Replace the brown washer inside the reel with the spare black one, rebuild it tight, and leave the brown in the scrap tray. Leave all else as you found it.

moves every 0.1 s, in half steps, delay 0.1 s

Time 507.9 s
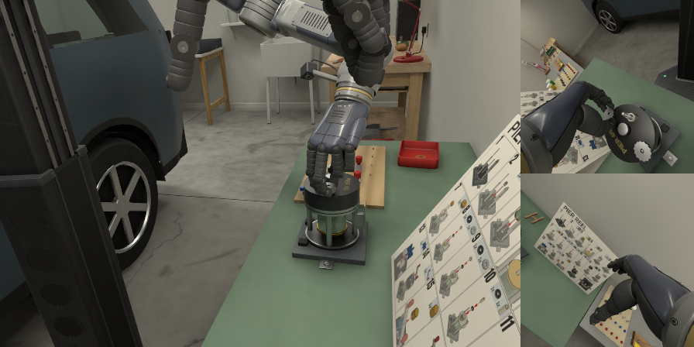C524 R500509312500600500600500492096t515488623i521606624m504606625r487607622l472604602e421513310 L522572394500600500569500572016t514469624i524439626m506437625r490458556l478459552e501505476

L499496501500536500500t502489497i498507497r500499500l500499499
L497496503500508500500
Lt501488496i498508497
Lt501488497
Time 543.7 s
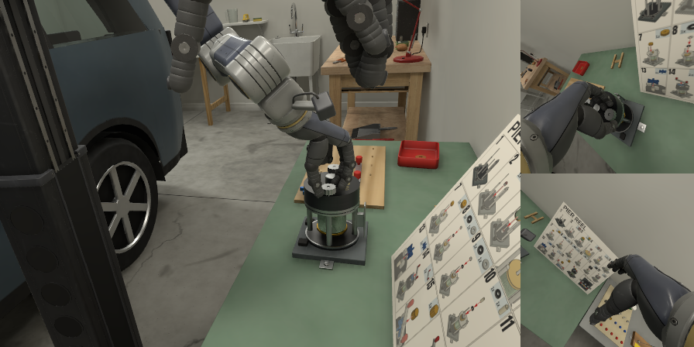C524 R500509312500600500600500492096t515488623i521606624m504606625r487607622l472604602e421513310 L522572394500600500417500444029t516475624i524431625m507432625r490460565l478461559e478525455

hold
hold
Lt499495500i500505500m500505500
hold
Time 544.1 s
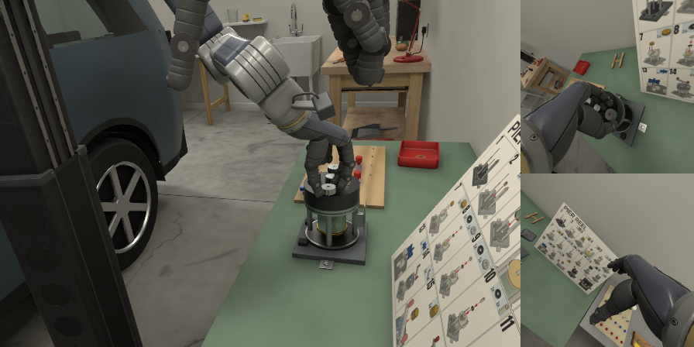C524 R500509312500600500600500492096t515488623i521606624m504606625r487607622l472604602e421513310 L522572394500600500417500444029t516475624i524431625m507432625r490460566l478461559e479524455

Lt500495500i500505500m500505500
Lt500498500i500505500m500505500
Lt500501500i500505500m499500500
Lt500498500i500501500m500501500
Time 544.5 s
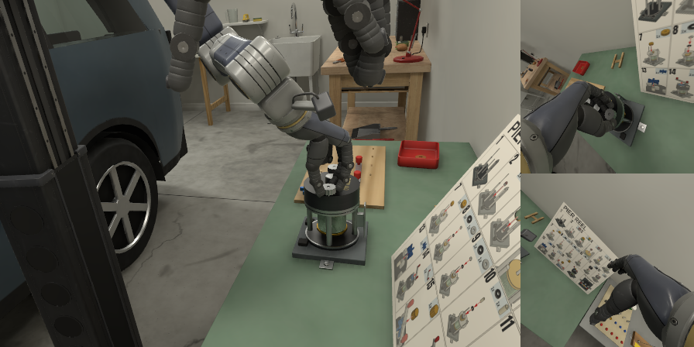C524 R500509312500600500600500492096t515488623i521606624m504606625r487607622l472604602e421513310 L522572394500600500417500444020t515472625i524437626m507437626r490460566l478461559e479524455

Lt501487496i499504498m500505497r500500499l501500499
Lt502478493i498508497m500509496r500500497l501500497
L497498503500514500500t502482494
L500498503500540500500t502481494i498509497m499509497r500500497e497508538
L500498503499558499500r500500497l501500498
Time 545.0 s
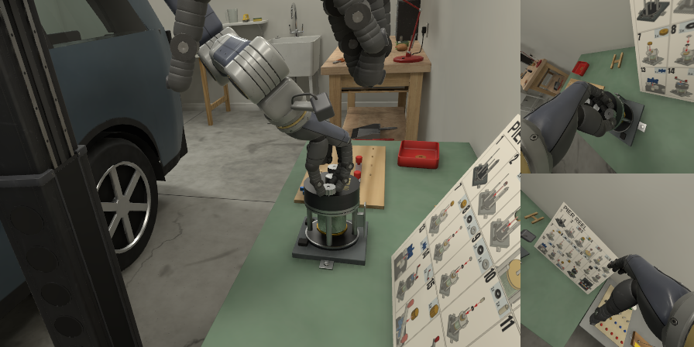C524 R500509312500600500600500492096t515488623i521606624m504606625r487607622l472604602e421513310 L522572394500600500415500448016t515469624i524438625m506438625r490460563l479461557e478525456

L500498503499564499500t500480493i499510496l501499498
L499498501500566500500t499477491i499511496m500509496r500500497l500499498
L499498501500566500500r500499497l500500498e480510556
L499498501500564500500t498476491i498511496l500500498
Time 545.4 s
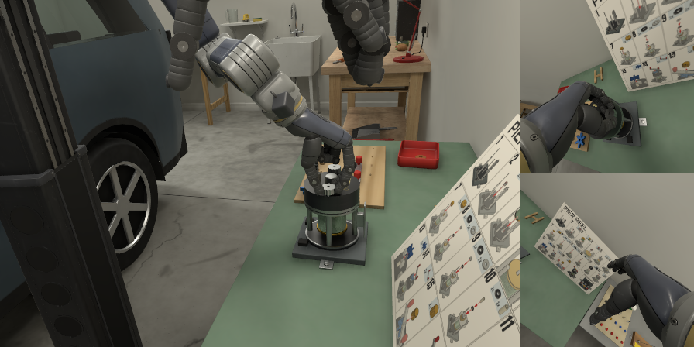C524 R500509313500600500600500492096t515488623i521606624m504606625r487607622l472604602e421513310 L522572394500600500400500491015t518469624i524439625m505439625r490460560l479460554e474528468

L499498501499564499500t498474490i497513496m500510495r500499498l500499498
L499498501499566499500
L499498501500566500500t497474489r500499499l500499499e506490546
L499498501500566500500i498513495l500499499
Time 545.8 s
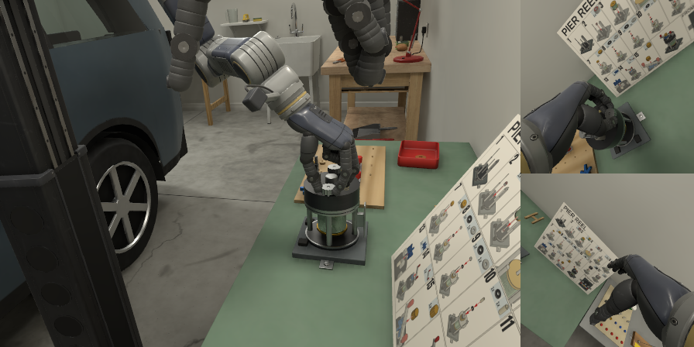C524 R500509312500600500600500492096t515488623i521606624m504606625r487607622l472604602e421513310 L522572394500600500408500539015t519469624i523438625m505440624r490459557l479459552e470529478

L499498501500566500500t495475490r499499499
L499498501500564500500
L499498501500564500500t492475490r499499499e559452535
L499498501499566501500
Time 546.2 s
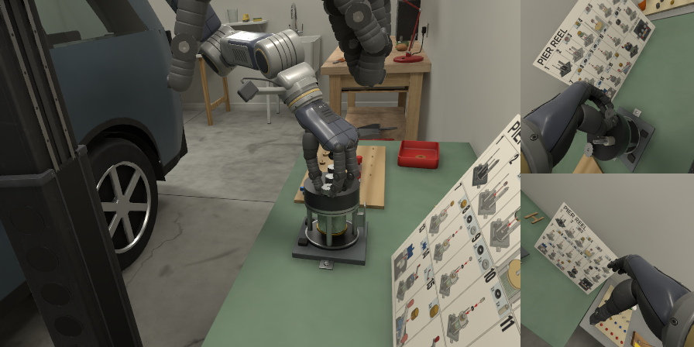C524 R500509312500600500600500492096t515488623i521606624m504606625r487607622l472604602e421513310 L522572394500600500436500577014t521468624i523439625m505440624r490458556l478458551e476524487

L500498503499566501500
L500498503500552500500t490475490r500499500
L499498501500526500500
L499498501500508500500t487476490m501509496
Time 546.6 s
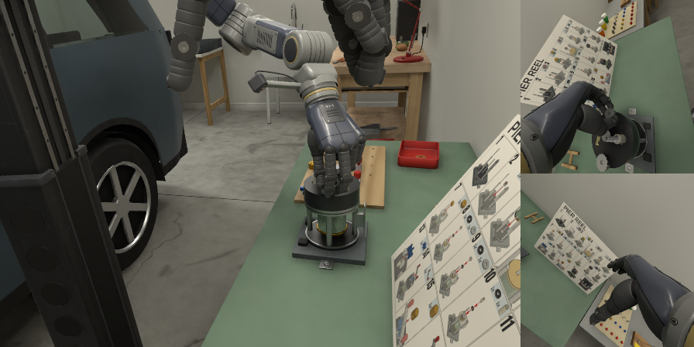C524 R500509312500600500600500492096t515488623i521606624m504606625r487607622l472604602e421513310 L522573394500600500476500597013t522467624i523438625m505440624r490458556l478458551e488514491

hold
Lt485476489
Lt494488496i499507498m500505498
Lt501500500i500500501m499500500
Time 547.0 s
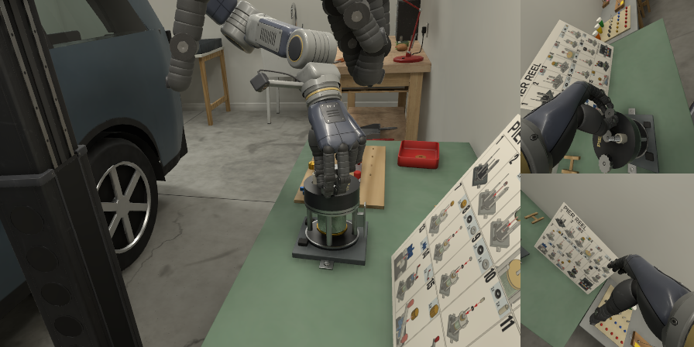C524 R500509312500600500600500492096t515488623i521606624m504606625r487607622l472604602e421513310 L522572394500600500478500598014t522468624i523438625m506440624r490457556l478458551e489514491

Lt500501500i500498500m499499500
Lt499502500i500497500m500497500
L497490503t498503500i500496499m500496500
L497476503i500497500
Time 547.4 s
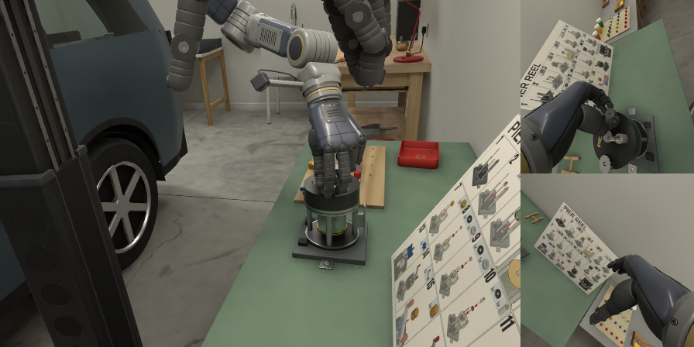C524 R500509312500600500600500492096t515488623i521606624m504606625r487607622l472604602e421513310 L522572394500600500479500598018t524470624i523436626m505439624r490457556l478458551e489513491

L499460501i500499500
L497444503t497501500m501498500r500500503l500500502
L497444503t495501500r500500504l501502505
L500458503t495501501m501498501r500501504l500501503
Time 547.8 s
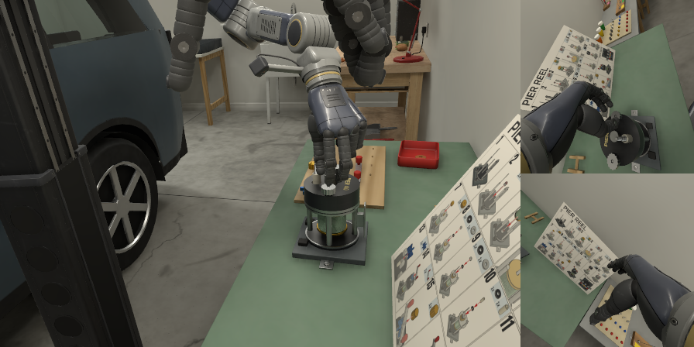C524 R500509312500600500600500492096t515488623i521606624m504606625r487607622l472604602e421513310 L522564394500600500479500598023t522472624i523433625m505435625r490457557l478458552e491511492

L497478503t496501500i501499500r501504505l501502505
L497492503r500503504
Lr500501504
L499498501t499501500r500500502l500500502
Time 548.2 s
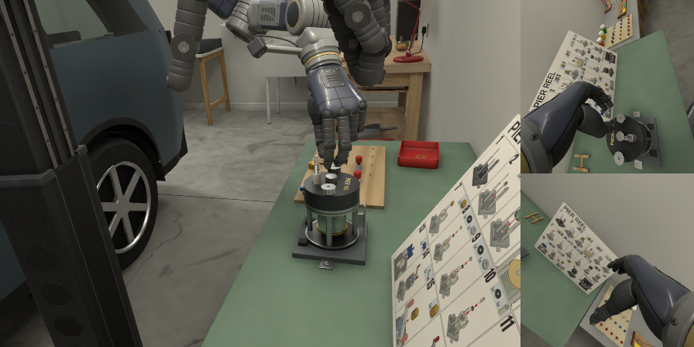C524 R500509312500600500600500492096t515488623i521606624m504606625r487607622l472604602e421513310 L522559394500600500479500598025t516473624i524433625m506433625r490460563l479460557e492510493

Lr500500502
Lr500500501
hold
Lt499504501i499495501m500503498
Lt499515502i497482502m499516486
Lt500528501i497470501m499524467
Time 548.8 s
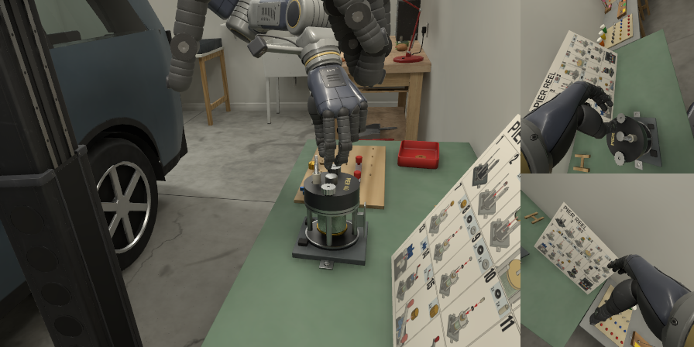C524 R500509312500600500600500492096t515488623i521606624m504606625r487607622l472604602e421513310 L522559394500600500479500598029t515476625i524430626m506435624r490460566l478460559e492510493

Lt500532498i494469497m500517461
Lt501524497i494480496m501507466
Lt500513497i495492497m501500482
Lm501500492
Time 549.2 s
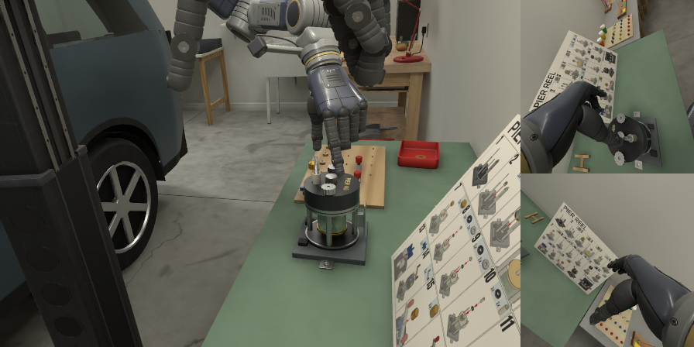C524 R500509312500600500600500492096t515488623i521606624m504606625r487607622l472604602e421513310 L522559394500600500479500598068t515510624i517397625m506457580r490460566l478460559e492510493

Lm500500497
hold
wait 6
Lt500488502i499512502
Lt500483502i499517502
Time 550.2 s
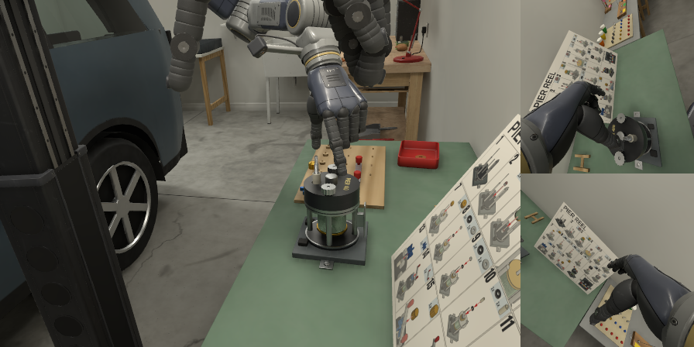C524 R500509312500600500600500492096t515488623i521606624m504606625r487607622l472604602e421513310 L522559394500600500479500598068t515510623i515398625m506457575r490460566l478460559e492510493

Lt500485501i500515501
L498498504t500490500i500510500
L497488508500498500500t500490500i500510500
L498478518500496500500t500487500i500511500e501492516
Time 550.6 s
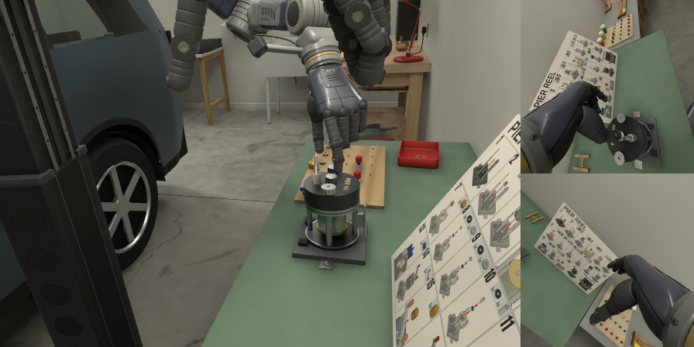C524 R500509312500600500600500492096t515488623i521606624m504606625r487607622l472604602e421513310 L522558394500600500479500598044t515494625i515414626m506457575r490460566l478460559e492510493

L496480547499490499500i500510500e482496540
L495492578499486499500t500493500i500505500
L494510597499482501500t500498500i500503500
L492526604499480501500t500502500i500502500
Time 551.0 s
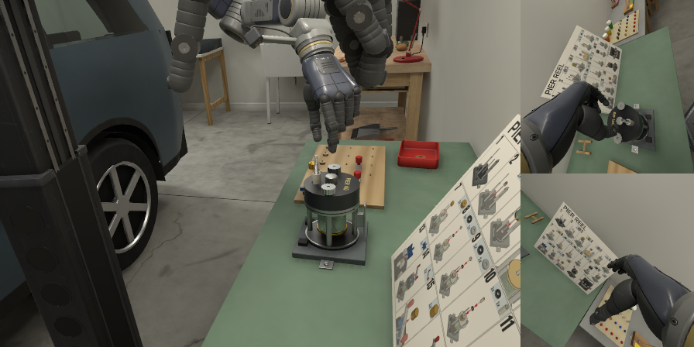C524 R500509312500600500600500492096t515488623i521606624m504606625r487607622l472604602e421513310 L522556406501600499471501596027t515482625i515424626m506457574r490460566l478460559e487510501

L493540603500478500500t501495499i501509499m500500499r500499499l501500499e411516559
L495548599500476500500t500498500i500501500m501500500r500499500l500501500e414510551
L495556593500476500500r500500501
L496564588500478500500m500500501r500500501l500500501
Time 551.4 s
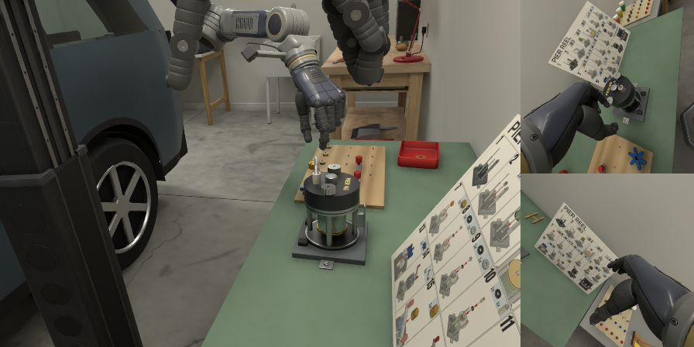C524 R500509313500600500600500492096t515488623i521606624m504606625r487607622l472604602e421513310 L521565428501600498455502589022t515480625i515428626m506457574r490460565l479461559e468514514

L496574582500478500500
L495580572500478500500
L497582556499480499500
L497580541499484499500
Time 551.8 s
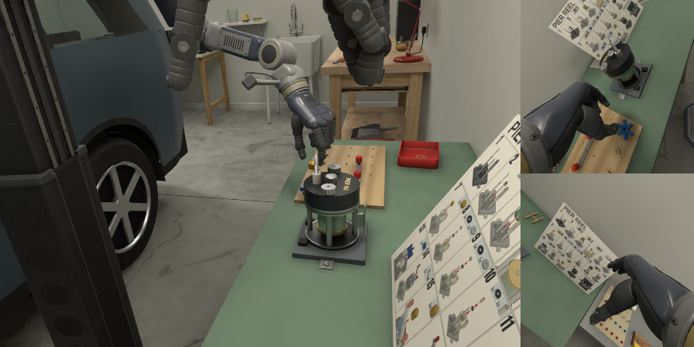C524 R500509312500600500600500492096t515488623i521606624m504606625r487607622l472604602e421513310 L521581444501600498440502580024t515481625i515426626m506457575r490460566l479461560e451516519

L497568524501488499500
L499552511501490499500
L498532504
L497514503
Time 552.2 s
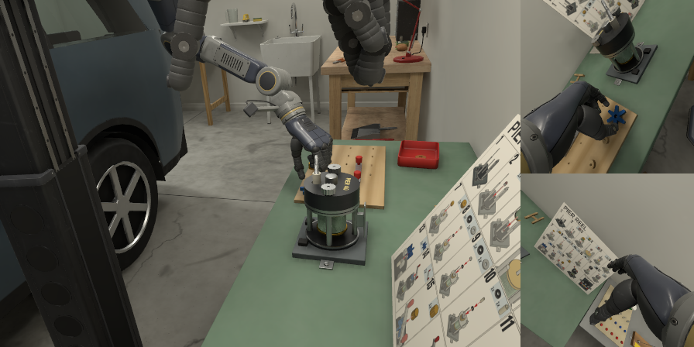C524 R500509312500600500600500492096t515488623i521606624m504606625r487607622l472604602e421513310 L521595449502600498434503575024t515481625i515426626m506457575r490460566l479461560e446519516

L497504500
hold
hold
hold
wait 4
